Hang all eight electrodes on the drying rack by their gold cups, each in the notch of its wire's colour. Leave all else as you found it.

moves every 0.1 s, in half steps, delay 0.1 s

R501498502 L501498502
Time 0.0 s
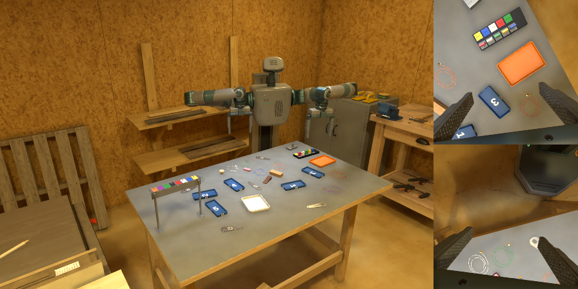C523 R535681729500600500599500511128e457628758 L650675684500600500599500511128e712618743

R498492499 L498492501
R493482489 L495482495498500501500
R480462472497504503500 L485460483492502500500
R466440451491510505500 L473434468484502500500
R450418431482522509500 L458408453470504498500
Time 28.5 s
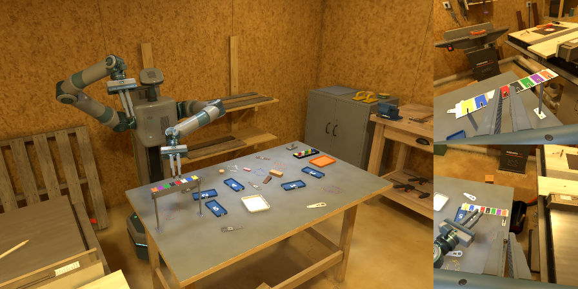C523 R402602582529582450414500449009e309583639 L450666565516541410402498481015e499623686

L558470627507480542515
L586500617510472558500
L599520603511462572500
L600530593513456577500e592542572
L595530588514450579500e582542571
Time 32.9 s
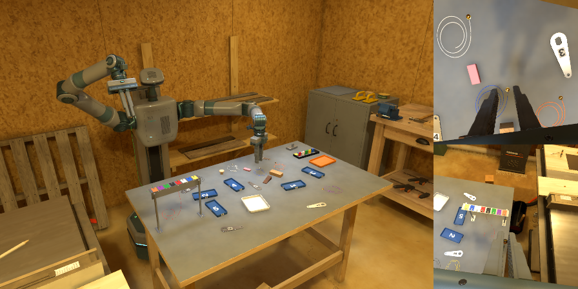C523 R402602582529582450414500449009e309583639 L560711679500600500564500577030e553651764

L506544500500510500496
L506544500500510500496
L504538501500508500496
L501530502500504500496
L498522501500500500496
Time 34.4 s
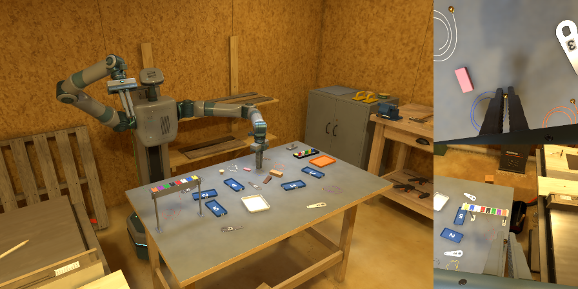C523 R402602582529582450414500449009e309583639 L561722679500600499570501572009e553655764

L501508504502500499497
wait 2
L501494504
L501474504
L501438504
Re503500497 L497400503500502500500e500456494
L489366505498510499500e499442498
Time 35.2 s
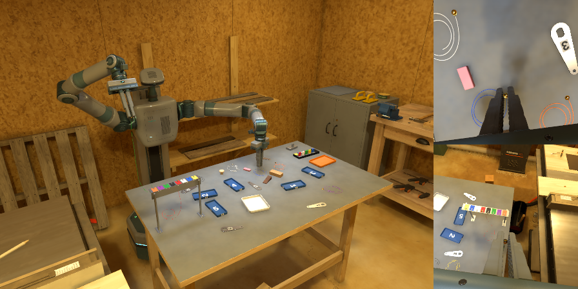C523 R402602582529582450414500449009e309583639 L562714679500600500570500572009e553652764

L482348509497518497500
L473342514495530495500
L464344518492538494500
L453350525492548492500
L448354529490556488500e495444520
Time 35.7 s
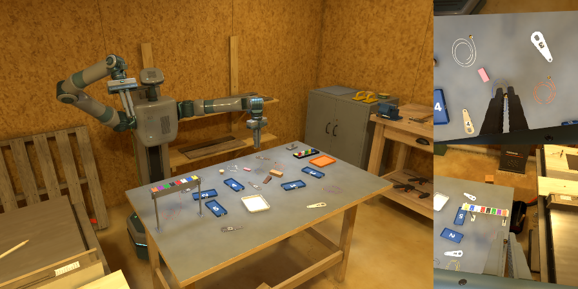C523 R402602582529582450414500449009e309583639 L556680682503600494585500553009e552639767

L444360530490562486500e491430529
L443364528489566482500e488422532
L442368529489568482500e484420533
L443368528490568480500e482422532
L443368526492566477500e478422527
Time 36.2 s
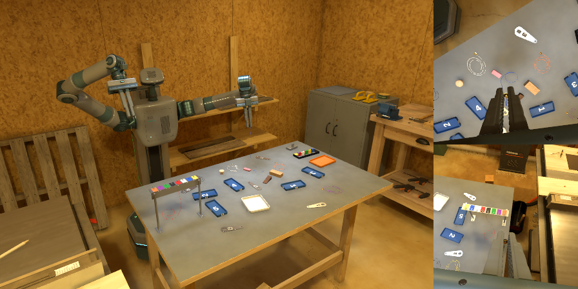C523 R402602582529582450414500449009e309583639 L544650688511598482599490506009e550623775

L442368524491566475500e475422523
L438370517493566473500e470418519
L434372508494566472500e465416510
L425376492496564470500e458408499
L418384475495564468500e457414479
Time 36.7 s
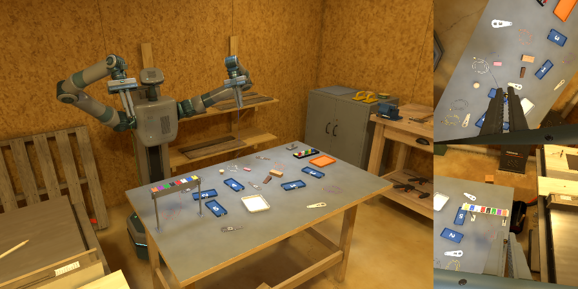C523 R402602583529582450414500449009e309583639 L530622691518593469586469459009e543604779

L412398452495562466500e459422455
L408416430496562464500e459434435
L408438409498560461500e459442418
L409456396498560461500e458452410
L411474388499558459500e457460406
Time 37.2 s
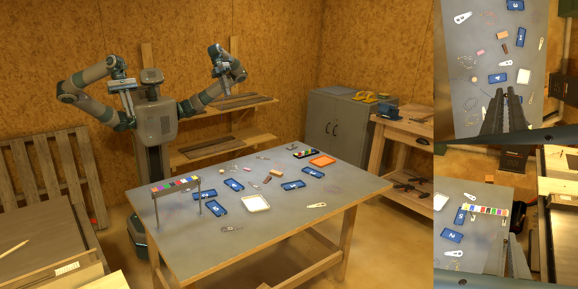C523 R402602582529582450414500449009e309583639 L510604674526586457546449427009e533589765

L414484383499558459500e457468404
L415492380500556456500e454474401
L416494378500556454500e450478402
L416496378502554454500e444480401
L417496380503552451500e440482402
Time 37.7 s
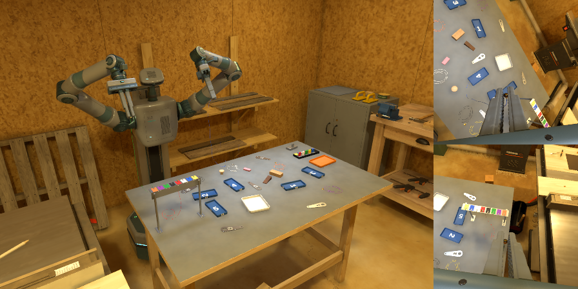C523 R402602582529582450414500449009e309583639 L492602647532577445493444417009e522582743

L417494380503552449500e434484402
L417496380503550449500e428488406
L419496379504548447500e425498402
L419496379506546446500e420504400
L416496378505544445500
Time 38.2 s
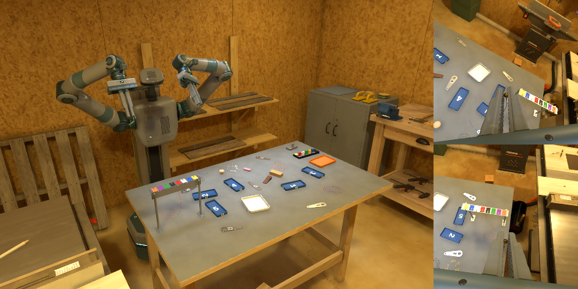C523 R402602582529582450414500449009e309583639 L473602620538566436443462427009e505579722

L416496376504540447500
L415500374500536448500
L421508370499530452500
L444536372497524457500e414534420
L470564377495518466500e438550426
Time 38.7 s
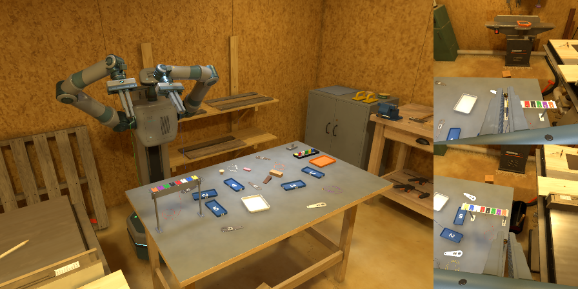C523 R401602582529582450414500449009e309583639 L455604591543553427417492445009e483582702

L501600400491512475500e479564437
L521624426489506482500e508574446
L527644453489504489500e525576456
L521654471490502494500e526578460
L514656484493500498500
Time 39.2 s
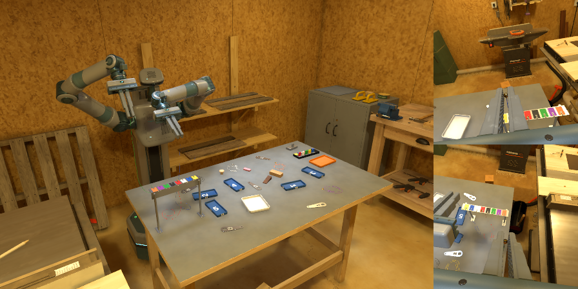C523 R402602582529582450414500449009e309583639 L457631574546542422413501450009e483596690

L508656492496500499500
L505646495
L505630496
L504596499
L504562501
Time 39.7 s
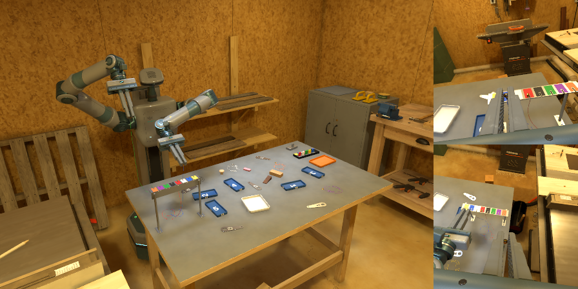C523 R402602582529582450414500449009e309583639 L458662571546541421413500450009e486613683

L503530503
hold
L501500504
hold
hold
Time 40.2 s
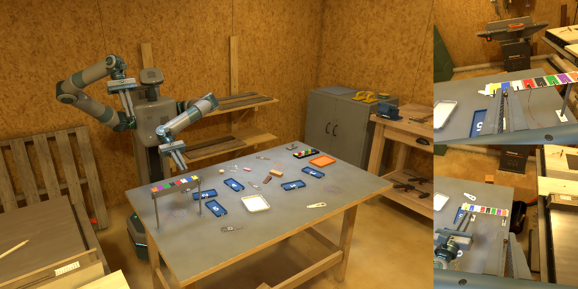C523 R402602582529582450414500449009e309583639 L459667571546541421413500450009e486615682

hold
hold
L504496505
hold
hold
L501498504
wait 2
L506506490
L513512478e491516490
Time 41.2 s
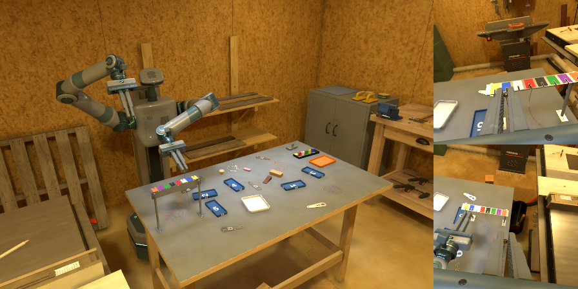C523 R402602582529582450414500449009e309583639 L459666572546541421413500450009e487615682

L517516470e490520488
L519512472e493518491
L516506477
L516500481498500501500
L512498482
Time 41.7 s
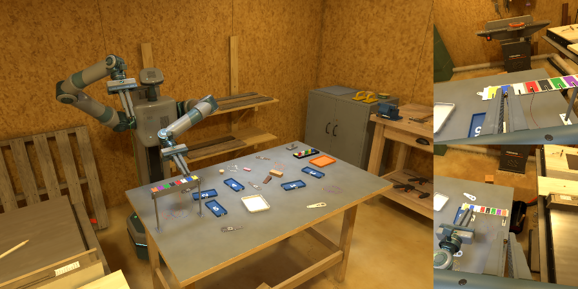C523 R402602582529582450414500449009e309583639 L462670565546541421413500450009e485619681

L512498484
L509500487
L508502492
hold
L502504501
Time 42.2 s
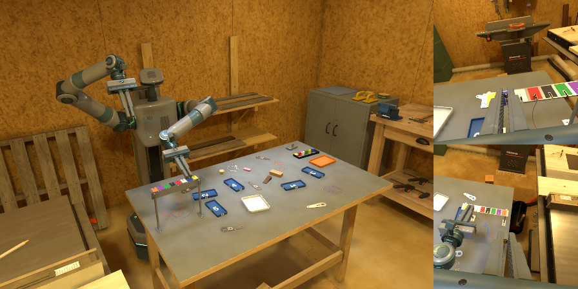C523 R402602582529582450414500449009e309583639 L464670562546541421413500450009e485620680

hold
hold
L501504502500500500506
hold
hold
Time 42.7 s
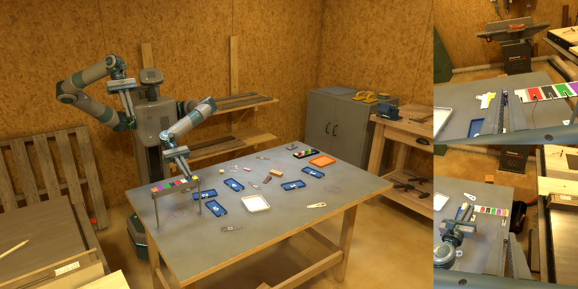C523 R402602582529582450414500449009e309583639 L464670562546540420413500450015e485620680

hold
L500502508
L493500521
L481488543
L465466570501498504500
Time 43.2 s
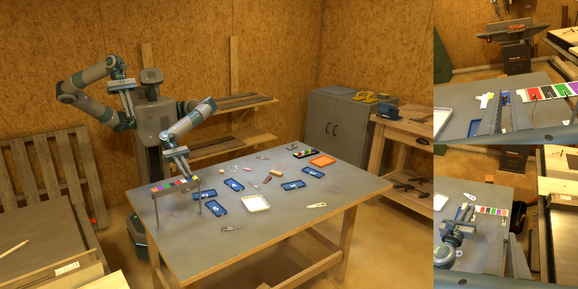C523 R402602582529582450414500449009e309583639 L464670563546539420413500450015e486619681

L465452599500494515500
L485452625496486530500e552450544
L515476637492476548515
L543502631489466565500
L558522619488456576500
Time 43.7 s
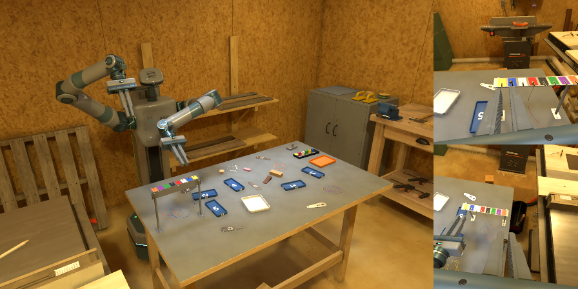C523 R401602582529582450414500449009e309583639 L460663586544546423420481443029e499611690

L563530607487450580500
L559532602487446580500
L557532601488442578500
L557532601490438577500e582554556
L557532601492436575500e574550558
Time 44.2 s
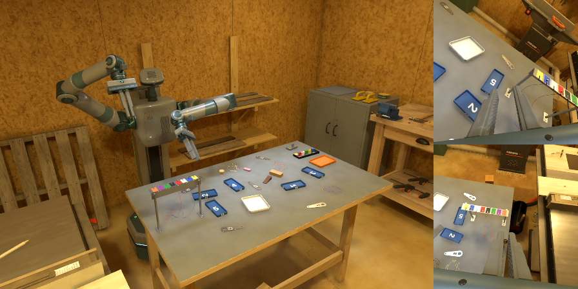C523 R402602582529582450414500449009e308583639 L473670609538564433471440426030e520623702

L557532601493432572500
L555534601494430570500
L553532602496426568500
L553532602499424563500
L551532602500422560500
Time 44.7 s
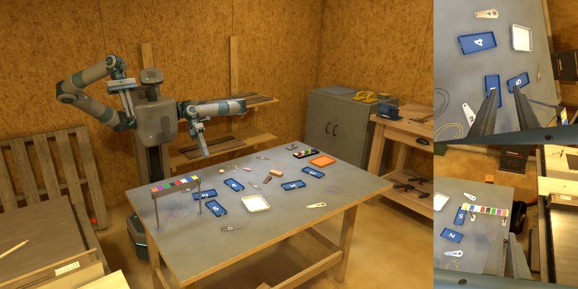C523 R402602582529582450414500449009e308583639 L485677631530580447544440434030e534634717

L550532600501420558500e549538572
L550530600503418555500
L550530600506416552500
L548528599507414548500
L548530599510412545500
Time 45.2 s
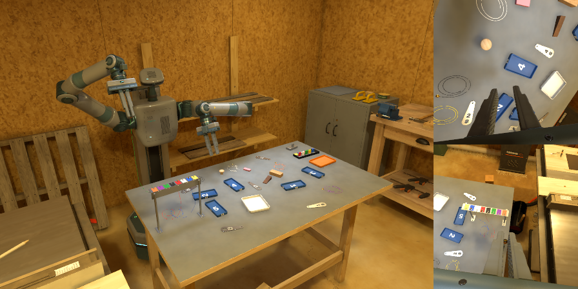C523 R402602582529582450414500449009e309583639 L496684652520591464593471478030e544642733

L547528597511412540500
L547528595513410538500
L547526595515410533500e523512577
L549528594517410531500
L552532598520412526500
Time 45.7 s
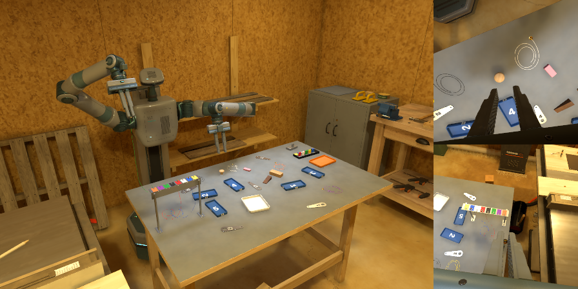C523 R402602582529582450414500449009e309583639 L506691673510598483590499543030e551646752

L553544604520414521500
L551560596517426516500
L540580578513446511500
L527582553510468506500
L512568528505484503500
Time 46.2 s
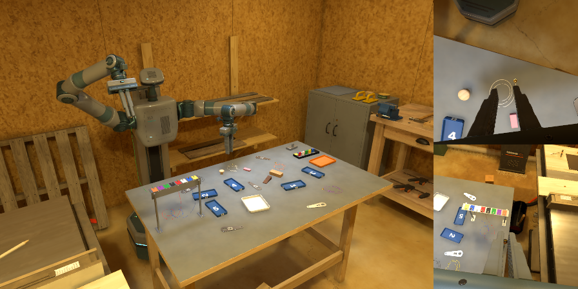C523 R402602583529582450414500449009e309583639 L517704693500600498553501585030e553653770

L503542510
L499520502
hold
hold
hold
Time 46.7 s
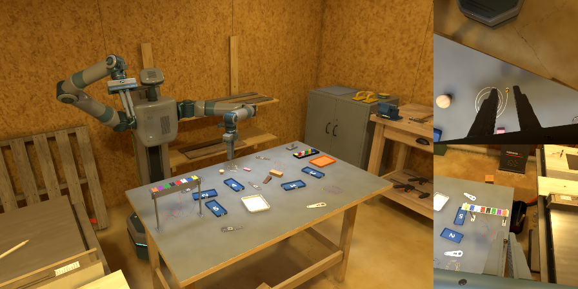C523 R402602582529582450414500449009e309583639 L518711695500600500549500587030e553656772

hold
hold
L498498499
hold
L498498499
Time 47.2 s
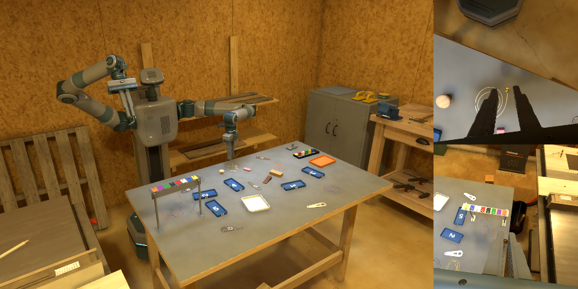C523 R402602582529582450414500449009e309583639 L518711695500600500549500587030e553656772

hold
hold
hold
hold
L501514502500504500496
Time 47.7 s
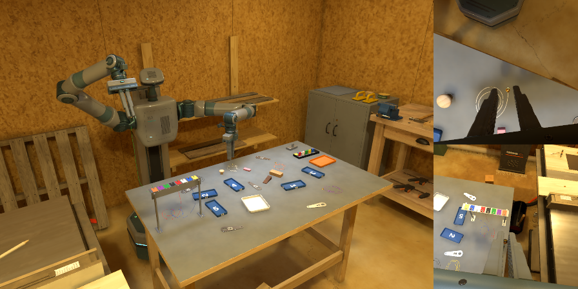C523 R402602582529582450414500449009e309583639 L518711695500600500549500587030e553656772

L504530501500508500500
L509542502502510499496
L509542502500510500500
L505538503500508500496
L502530501
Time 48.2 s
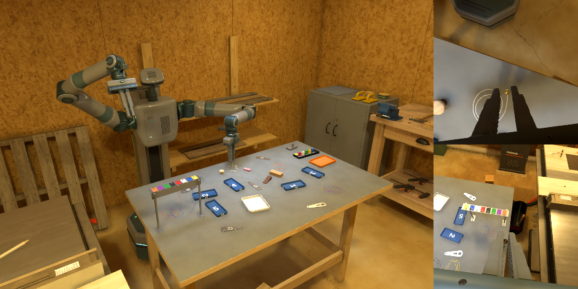C523 R402602582529582450414500449009e309583639 L519719695500600500554500584018e553659773

L500524500499500498497
L498518501
L498510501
L499508502500500500496
hold
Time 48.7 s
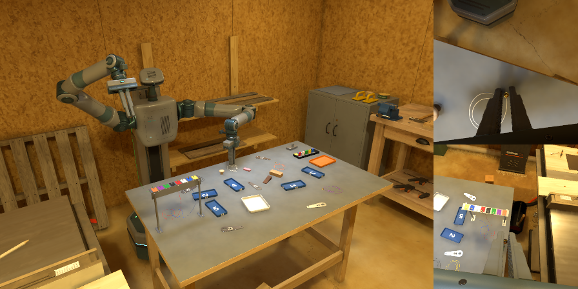C523 R402601583529582450414500449009e309583639 L519722695500600500555500583011e553660773

L499508502501500502497
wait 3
L499508502500500500497
hold
hold
L499500502
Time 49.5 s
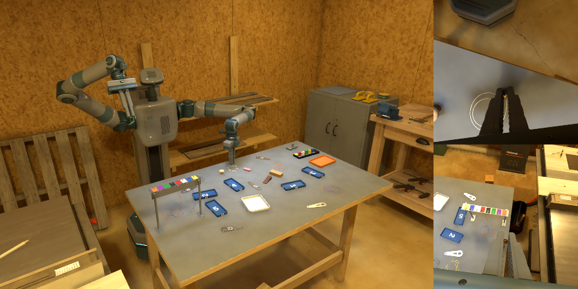C523 R402602582529582450414500449009e309583639 L519722695500600500555500583009e553660773

L499486502e501486498
L499456502
L499418502500502500500
L497382503498510499500
L492358502495522497500
L489350505493536496500
